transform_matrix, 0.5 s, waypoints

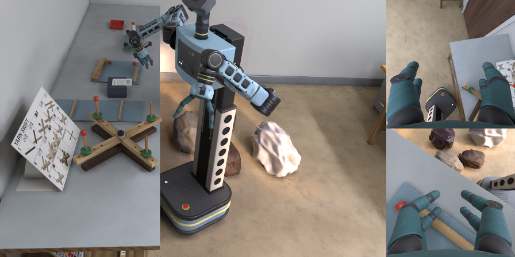R 41 -570 75, -42 -3 -91, -7 100 0, 37, tips 19 -27 131, 19 26 131, -19 26 131, -19 -27 131. L 401 470 436, 42 24 -88, 73 -67 16, 112, tips 19 66 131, 19 -66 131, -19 -66 131, -19 66 131. Base. Camera 1021 1296 1196, -47 -63 -61, -83 55 7
right matrix: -0.904 -0.072 -0.421 0.041 -0.065 0.997 -0.031 -0.570 0.422 -0.001 -0.907 0.075; gripper: 0.037; thumb: 0.019 -0.027 0.131; index: 0.019 0.026 0.131; middle: -0.019 0.026 0.131; ring: -0.019 -0.027 0.131
left matrix: 0.544 0.729 0.416 0.401 0.706 -0.665 0.241 0.470 0.453 0.163 -0.877 0.436; gripper: 0.112; thumb: 0.019 0.066 0.131; index: 0.019 -0.066 0.131; middle: -0.019 -0.066 0.131; ring: -0.019 0.066 0.131
base: 0.000 0.000 0.000

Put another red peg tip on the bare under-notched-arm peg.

right matrix: -0.904 -0.072 -0.421 0.040 -0.065 0.997 -0.032 -0.572 0.422 -0.002 -0.907 0.074; index: 0.019 0.027 0.131
left matrix: 0.544 0.729 0.416 0.400 0.706 -0.665 0.241 0.468 0.453 0.163 -0.877 0.437
base: -0.038 -0.072 0.006
